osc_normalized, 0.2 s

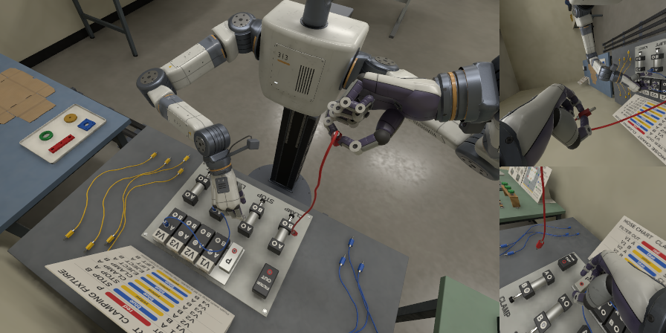R 533 52 217, -17 30 -94, 87 50 0, 21, tips 15 22 124, 15 71 125, 7 43 74, -10 40 66, -21 39 60. L 523 199 600, 68 -43 -59, 53 85 -1, 2, tips 19 -34 106, 18 -57 108, 6 -45 62, -11 -43 55, -22 -42 51. Base. Camera 814 210 897, -51 -26 -82, -50 87 3

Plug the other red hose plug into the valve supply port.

[0.000, 0.000, 0.000, 0.000, 0.000, 0.000, 0.57, 0.000, 0.000, 0.000, 0.000, 0.000, 0.000, 0.000, 0.000, 0.000, 0.000, 0.000, 0.000, 0.000, 0.000, 0.000, -0.121, -0.119, 0.049, -0.008, -0.026, -0.121, 1.00, -0.001, 0.018, 0.020, -0.006, -0.018, 0.015, 0.000, 0.000, 0.000, 0.000, 0.000, 0.000, -0.004, -0.005, -0.008, 0.000, 0.000, 0.000]
